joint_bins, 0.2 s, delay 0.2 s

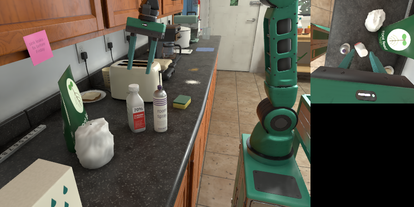R joints -5 4 2 88 -29 73 121, 773 90 264, 18 17 -97, 98 7 20, 59. Camera 480 795 486, 29 -85 -43, -95 -30 -4

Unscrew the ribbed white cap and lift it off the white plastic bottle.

112 138 118 119 160 141 148 118
